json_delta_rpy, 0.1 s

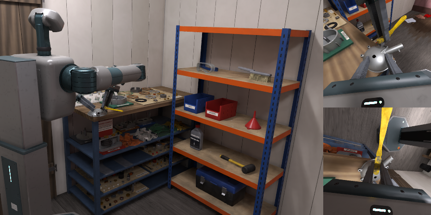R 582 100 929, -33 13 -94, -93 14 35, 21. L 558 189 906, 47 -60 -65, -78 -62 1, 58. Base. Camera -822 -1152 1470, 84 47 -28, 50 -86 4

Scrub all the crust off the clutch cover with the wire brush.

{"right": {"position": {"x": 2.2, "y": -7.0, "z": 4.3}, "rotation": {"roll": 3.9, "pitch": -1.5, "yaw": 1.1}, "grip": 0.00}}
